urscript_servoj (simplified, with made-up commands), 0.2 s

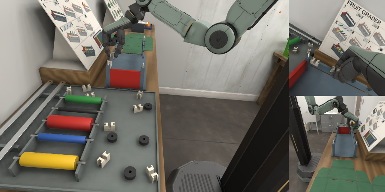R joints 38 17 91 27 -78 -30, 608 -260 971, 5 13 -99, 100 -7 4, 2, tips 20 41 149, 22 70 150, 9 53 79, -13 51 69. Torso joints 781. Base. Camera 485 516 1268, -4 -83 -55, -100 0 8
servoj([0.6551, 0.3050, 1.5868, 0.4678, -1.3639, -0.5151])
rq_move(251)
set_thumb([0.020, 0.041, 0.149])
set_index([0.022, 0.070, 0.150])
set_middle([0.009, 0.053, 0.079])
set_ring([-0.013, 0.051, 0.069])
set_torso([0.781])
set_base([0.000, 0.000, 0.0000])

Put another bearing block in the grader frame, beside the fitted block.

servoj([0.6550, 0.3019, 1.5752, 0.4692, -1.3500, -0.5217])
rq_move(255)
set_thumb([0.020, 0.046, 0.147])
set_index([0.022, 0.065, 0.149])
set_middle([0.009, 0.053, 0.078])
set_base([0.000, 0.000, -0.0001])
